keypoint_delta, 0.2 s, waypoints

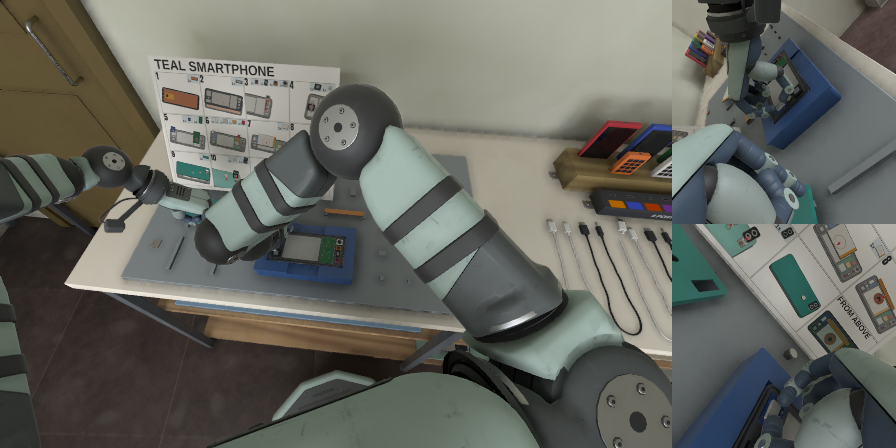R -127 581 330, 0 100 1, 19 -1 98, 5, tips 15 27 91, 16 51 92, 5 38 54, -8 36 48. L -279 543 343, 0 100 1, -100 1 -9, 0, tips 18 -37 67, 15 -41 105, 5 -36 62, -8 -33 56. Base. Head -18 57. Camera 630, 0 84 54, 100 0 0

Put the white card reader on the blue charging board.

R500500499502500506500499497t500504498i500497499m500500500r500499501 L499500499497500501505500502t500500500i500500500m500500500r500500500 B500500500 E501500
